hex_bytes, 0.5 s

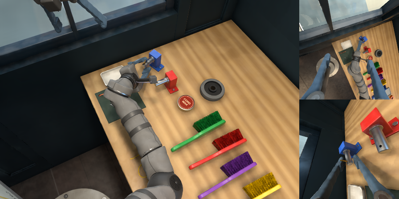R -3 796 627, 34 46 82, 36 74 -57, 29. L -186 493 532, 22 95 21, 97 -21 -7, 124. Camera 851, 2 86 50, 100 -2 0

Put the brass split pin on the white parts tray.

8A87F47B872971D378C567FF803800800800801000
